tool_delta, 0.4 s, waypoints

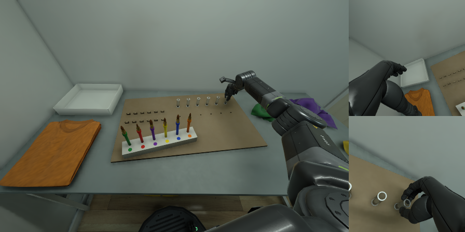R 357 512 660, 0 100 0, 19 1 98, 14, tips 15 31 124, 24 60 125, 6 59 126, -10 40 66, -21 39 60. L -296 5 359, 0 100 0, 29 0 -96, 96, tips 15 12 123, 21 -106 124, 4 -106 125, -13 -107 122, -28 -104 102. Base. Head -17 44. Camera 1376, 1 72 69, 100 -1 0

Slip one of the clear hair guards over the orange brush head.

R500500489500500500486t500508498i500497500m500497498r500500499l501500499 L500500500 B500500500
